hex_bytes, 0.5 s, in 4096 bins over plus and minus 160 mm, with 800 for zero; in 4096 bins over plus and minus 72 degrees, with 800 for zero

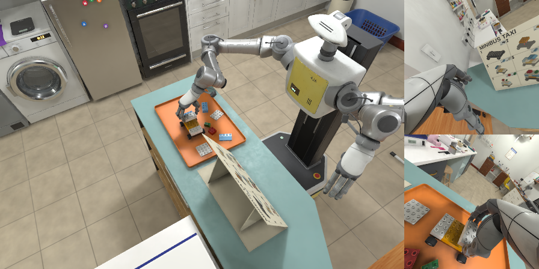R -110 993 882, 0 100 0, -90 0 -43, 57, tips 12 13 134, 26 86 135, 7 86 135, -11 46 60. L 409 799 411, 0 100 0, 60 0 80, 104, tips 9 10 133, 25 -112 135, 6 -113 135, -11 -113 131. Base. Camera 1089, -4 79 61, 100 5 0

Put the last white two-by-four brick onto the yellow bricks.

81980C88780F80E80E970800800800800800800800800800800800800800800800800800800000800800800800800800800800800800800800800800800
